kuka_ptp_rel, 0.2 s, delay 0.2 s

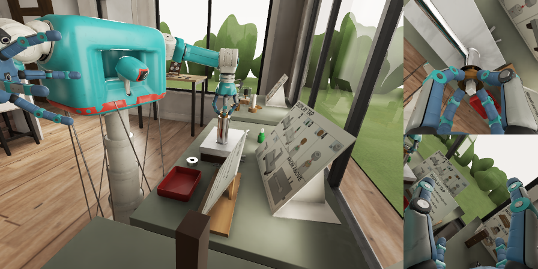R joints -11 37 36 135 -76 60 -121, 355 -340 381, 70 71 -7, 71 -70 -4, 126, tips 0 -73 123, 72 0 123, 0 72 123, -72 0 123. L joints 59 57 -54 117 -100 97 96, 401 234 208, 0 1 -100, 89 46 1, 29, tips 0 21 122, 20 0 122, 0 -21 122, -20 0 122. Torso joints 507. Base. Camera 754 -510 439, -49 79 -38, 84 54 4

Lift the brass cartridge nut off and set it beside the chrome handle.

L: PTP_REL {A1 -0.69, A2 -0.76, A3 1.49, A4 0.10, A5 -0.50, A6 1.66, A7 24.35}
L: GRIP(14.3)
